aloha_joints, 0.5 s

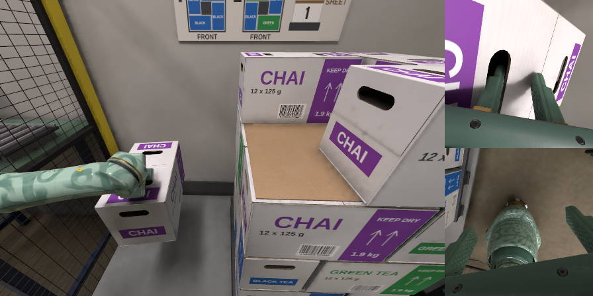R joints 58 141 -40 134 -80 89 -161, 273 -447 690, 0 1 -100, -65 -76 -1, 110. L joints 77 70 -69 132 70 -120 35, 537 390 576, 59 47 -66, 62 27 74, 32. Torso joints 172. Base. Head 17 33. Camera 231 28 943, 80 25 -55, 29 -96 0
[1.352, 1.226, -1.204, 2.304, 1.225, -2.088, 0.611, 0.29, 1.012, 2.466, -0.691, 2.347, -1.392, 1.547, -2.806, 1.00, 0.172, 0.000, 0.000, 0.000, 0.299, 0.580]

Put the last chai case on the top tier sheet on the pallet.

[1.342, 1.230, -1.208, 2.325, 1.183, -2.098, 0.639, 0.26, 1.013, 2.465, -0.696, 2.347, -1.393, 1.545, -2.806, 1.00, 0.173, -0.004, -0.121, 0.168, 0.297, 0.577]
